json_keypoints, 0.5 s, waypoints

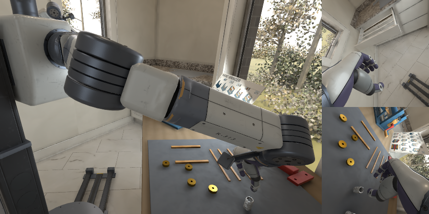R 137 -760 923, 17 -24 -96, 83 56 1, 22, tips 15 21 125, 15 72 125, 6 43 74, -10 40 66, -21 39 59. L 471 350 1219, 0 0 -100, -98 -20 0, 42, tips 15 -18 125, 21 -75 125, 4 -76 125, -12 -76 122, -27 -78 109. Base. Camera -301 -707 1258, 83 43 -35, 47 -88 4
{"right": {"points": [116.3, -731.3, 1037.2, 119.9, -771.7, 922.4, 154.4, -748.4, 922.8], "thumb": [14.9, 21.2, 124.8], "index": [15.2, 72.4, 125.5], "middle": [6.5, 43.3, 74.4], "ring": [-9.6, 40.3, 65.8], "little": [-21.3, 39.2, 59.2]}, "left": {"points": [471.5, 349.6, 1339.4, 440.7, 343.8, 1219.5, 501.6, 356.2, 1219.4], "thumb": [15.2, -18.4, 124.6], "index": [21.1, -75.2, 125.2], "middle": [4.2, -75.8, 125.3], "ring": [-12.4, -75.9, 121.7], "little": [-27.4, -78.0, 108.8]}, "base": [0.0, 0.0, 0.000]}

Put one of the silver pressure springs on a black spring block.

{"right": {"points": [103.2, -747.3, 1030.7, 105.8, -788.5, 916.1, 140.5, -765.3, 916.1], "thumb": [15.1, 21.1, 124.8], "index": [15.1, 72.5, 125.4], "middle": [6.3, 43.3, 74.1], "ring": [-9.7, 40.3, 66.1], "little": [-21.6, 40.1, 58.6]}, "left": {"points": [471.8, 350.1, 1339.3, 440.3, 343.9, 1219.4, 502.4, 356.3, 1219.2], "thumb": [15.6, -17.6, 124.2], "index": [20.8, -74.6, 125.8], "ring": [-12.4, -75.7, 121.7]}}
